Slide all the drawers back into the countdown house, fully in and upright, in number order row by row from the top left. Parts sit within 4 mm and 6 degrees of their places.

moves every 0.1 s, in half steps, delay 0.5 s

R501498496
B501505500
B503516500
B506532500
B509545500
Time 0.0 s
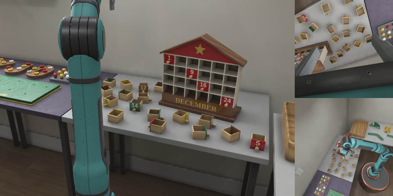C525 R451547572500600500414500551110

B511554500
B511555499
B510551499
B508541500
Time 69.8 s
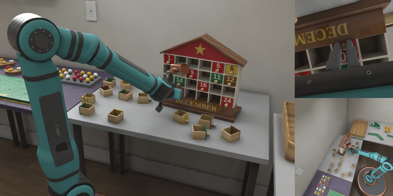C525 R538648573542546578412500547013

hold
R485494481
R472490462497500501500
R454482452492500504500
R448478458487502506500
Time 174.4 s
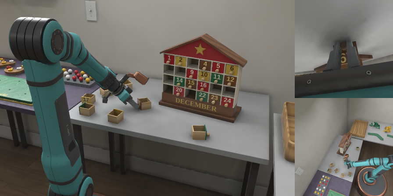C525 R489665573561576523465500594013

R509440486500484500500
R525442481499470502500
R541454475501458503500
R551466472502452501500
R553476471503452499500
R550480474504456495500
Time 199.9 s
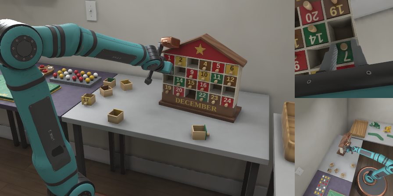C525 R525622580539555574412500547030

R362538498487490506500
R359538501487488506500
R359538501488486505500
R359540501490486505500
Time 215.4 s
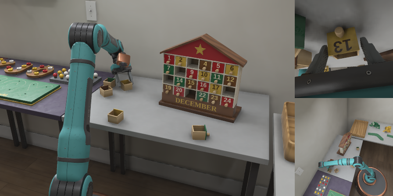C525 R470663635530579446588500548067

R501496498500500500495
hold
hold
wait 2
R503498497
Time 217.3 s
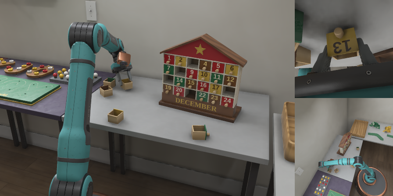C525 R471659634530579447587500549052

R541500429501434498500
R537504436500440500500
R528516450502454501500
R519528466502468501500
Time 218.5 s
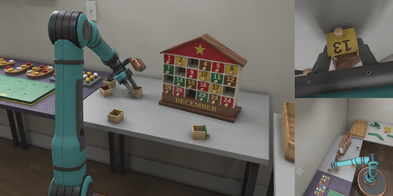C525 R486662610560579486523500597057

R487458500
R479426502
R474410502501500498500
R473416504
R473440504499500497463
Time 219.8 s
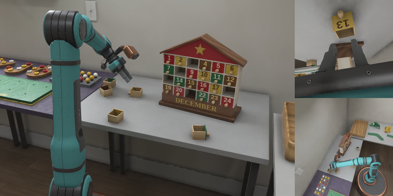C525 R477646612562577485523500597030

hold
R507516498
R516536497500498500500
R522552497
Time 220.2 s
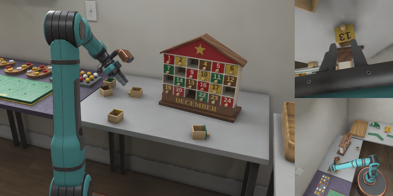C525 R472651613564575485523500597030

R522552497
R518546497
R514538496
R508526496
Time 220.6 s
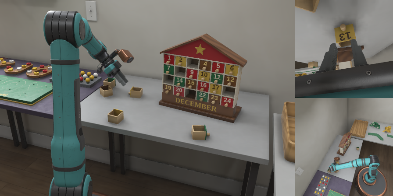C525 R472651613564576485523500597030

R506514496
R503506497
hold
hold
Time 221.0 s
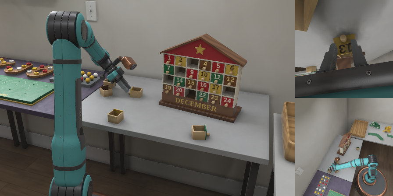C525 R476661613564575485522500598030

R501496498500498500480
hold
hold
hold
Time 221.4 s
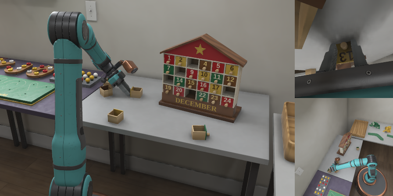C525 R477665612564575485522500598030

hold
R501498498500500500497
R501498498500500500497
R501498498500500500505
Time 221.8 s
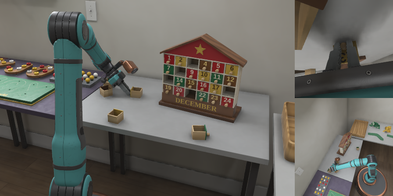C525 R477665612564575486521500598013

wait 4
R497476497
R497454491502496501500
R507434471501480503500
R521432446501464503500
R538438422501448504500
R547446406503438505500
R552452397501432504500
R554454396501430504500
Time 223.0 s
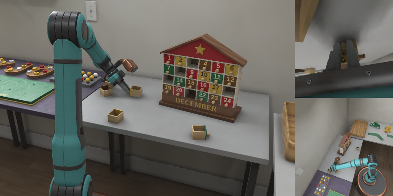C525 R477662612564575486520500598012

R553458399499432502500
R552462403501434498500
R549466411503440497500
R545470418504448495500
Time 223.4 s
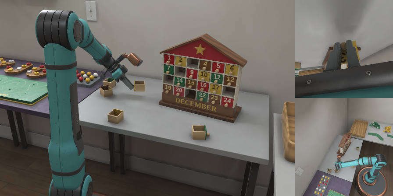C525 R484650598562578509486500599012

R545474430504456495500
R544478441504462493500
R549478453506466494500
R551480460506470494500
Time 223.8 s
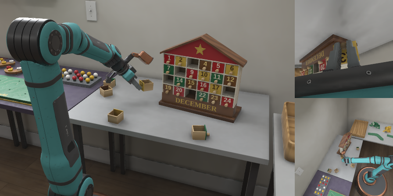C525 R492644582554579531450500587012

R554482469506472494500
R556484476506474496500
R547488484506480496500
R535490488503486497500
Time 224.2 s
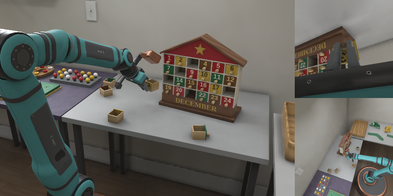C525 R502639568543576549425500566012

R520494492503492497500
hold
hold
hold
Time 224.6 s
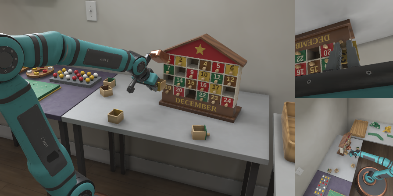C525 R512636562535573559415499552012

hold
hold
hold
R498498499
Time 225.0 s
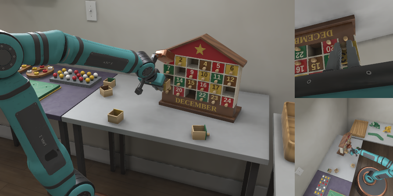C525 R515635561533571562412500548012

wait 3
R506498514
R516496530
R523498545
R525496548
R523496547510498495500
R522494543520498490500
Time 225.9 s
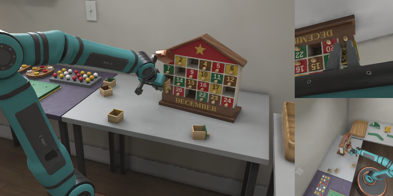C525 R515635562534571562412500548012

R519494540528500486500
R518496535528500486500
R516498530523500488500
R514498523518500491500
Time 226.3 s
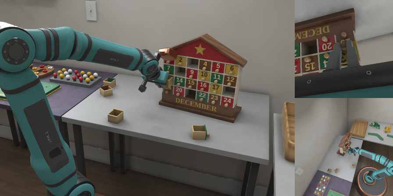C525 R519635569534571562412500548013

R509496518513500492500
R507496511510500495500
R504496508
R503498503503500499517
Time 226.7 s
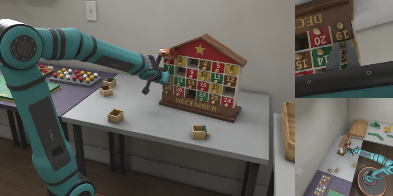C525 R524635577539556573412500547013

hold
hold
hold
hold
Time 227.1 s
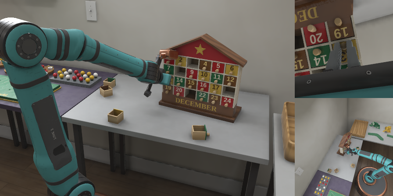C525 R525635580541550576412499547013

hold
R487494481
R474490464497502501500
R463484457495502503500
R459482464492504504500
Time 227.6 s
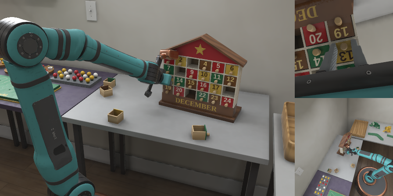C525 R526635580541550576412500547030

R462486480490504505500
R466488489487506506537
R467488498487506508500
R466488502487508508500
R462488507487512508500
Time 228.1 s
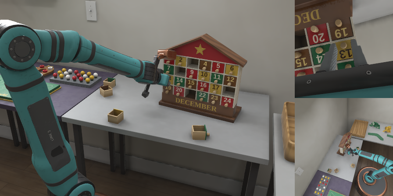C525 R521633575541552575412500548030

R459490510484516510500
R455492515484520510500
R452494518486524510500
R448500523489530509500
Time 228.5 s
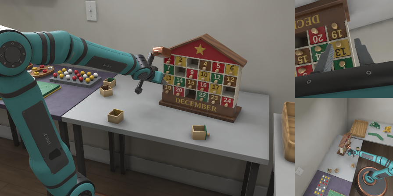C525 R515631573541559570414500551065

R443502526491536510500
R440508531491544510500
R432512537493554508500
R425516545495562509500
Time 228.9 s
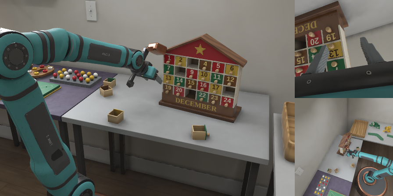C525 R508630575543567561419500558067

R418520552496568507500
R417524555498572508500
R415528557498574506500
R415530557498574506500
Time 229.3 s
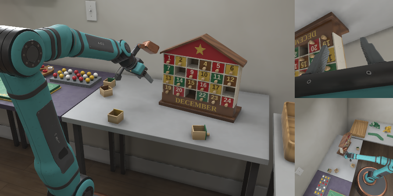C525 R498631580551573546433500574067

R415532557498576506500
R415534557500576506500
R415534557501576504500
R415534555499576504500
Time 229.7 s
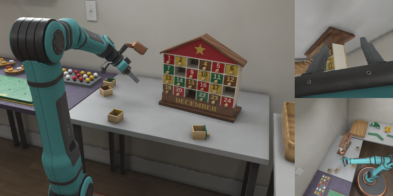C525 R484634589561576521468500595067

R417534557499578504500
R417534555499576504500
R422534555499574502500
R428530548499566502500
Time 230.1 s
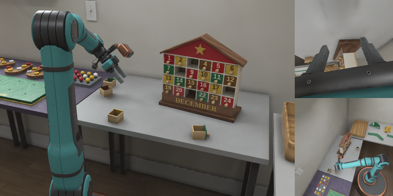C525 R469640600562578491515499599067

R444524539499552504500
R463514524499536504500
R482506511
hold
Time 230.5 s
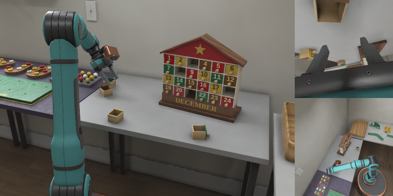C525 R451647612548579461563499577067

hold
hold
hold
hold
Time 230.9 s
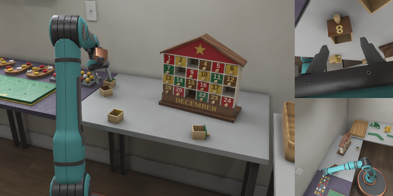C525 R442651618535578449583499556067

R503498497
hold
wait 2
R506512489
R508526482
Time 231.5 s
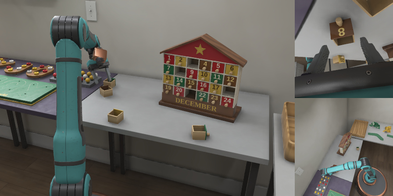C525 R441651619533579448584500554067

R512538475
R512540475
R514536477
R512530481
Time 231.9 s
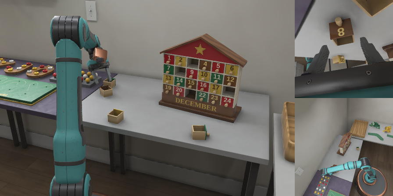C525 R442651619533579448584500554067

R509518486
R505510491
R502502494
R501500496
